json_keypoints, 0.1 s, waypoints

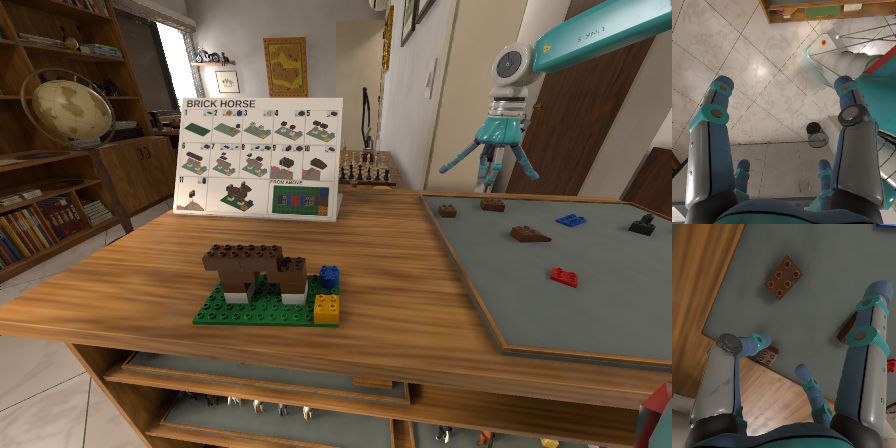R 393 -641 935, 1 1 -100, -62 78 0, 42, tips 0 -28 123, 94 0 110, 0 28 123, -92 0 112. L 305 326 1307, 0 0 -100, 0 -100 0, 126, tips 0 73 123, 73 0 123, 0 -73 123, -73 0 123. Base. Head -35 28. Camera 151 -53 1094, 72 -51 -46, -58 -82 0
{"right": {"points": [391.2, -641.7, 1054.5, 412.0, -665.4, 934.6, 373.3, -616.7, 934.4], "thumb": [0.0, -27.8, 123.1], "index": [94.2, 0.0, 110.3], "middle": [0.0, 27.9, 122.9], "ring": [-92.2, 0.0, 112.1]}, "left": {"points": [305.4, 326.7, 1426.9, 304.8, 253.2, 1307.2, 304.9, 399.3, 1306.6], "thumb": [0.0, 72.7, 123.1], "index": [72.8, 0.0, 123.1], "middle": [0.0, -72.8, 123.1], "ring": [-72.8, 0.0, 123.1]}, "base": [0.0, 0.0, 0.000], "head": [-0.615, 0.480]}

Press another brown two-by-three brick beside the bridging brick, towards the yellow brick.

{"right": {"points": [389.8, -674.1, 1045.6, 412.1, -698.0, 926.0, 370.5, -651.1, 925.3], "thumb": [0.0, -28.6, 122.2], "index": [97.2, 0.0, 107.4], "middle": [0.0, 28.1, 122.4], "ring": [-96.1, 0.0, 108.1]}, "left": {"points": [304.7, 326.6, 1427.2, 304.5, 253.5, 1307.2, 304.6, 399.6, 1307.2]}, "head": [-0.599, 0.482]}
